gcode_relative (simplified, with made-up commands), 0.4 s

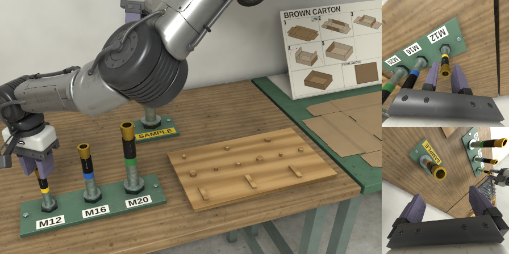R 481 -1 301, -8 41 -91, -25 87 41, 94. L 503 423 129, 0 0 -100, 100 7 0, 29. Base. Camera -68 915 672, 33 -77 -55, -92 -39 -1

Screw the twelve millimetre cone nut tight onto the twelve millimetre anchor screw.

T2 G91 G1 X-1.1 Y2.3 Z-9.6 A-5.4 B-0.5 C20.5 S29.4
